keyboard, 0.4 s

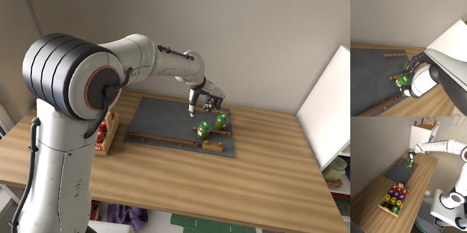R 154 570 678, -2 100 0, 80 1 61, 60, tips 21 26 177, 34 107 178, 9 107 178, -14 57 94, -31 56 85. Base. Camera 743, 5 67 74, 100 -7 0

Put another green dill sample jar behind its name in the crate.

> d31 f44 s2
